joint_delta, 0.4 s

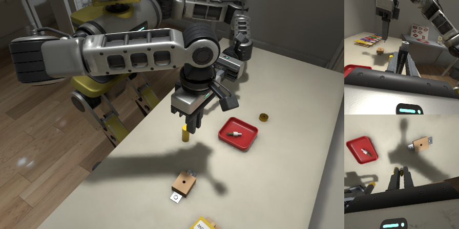R joints 131 37 -117 83 -59 93 -138, 479 -217 127, 1 -1 -100, -4 -100 1, 11. L joints 79 40 -82 105 -12 31 -84, 412 -57 122, -8 -100 0, -100 8 0, 21. Torso joints 249. Base. Camera 667 -557 570, -41 55 -73, 81 59 -1

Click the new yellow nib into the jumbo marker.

R554403543488584535593489 L500500500501500500500480 B500500500
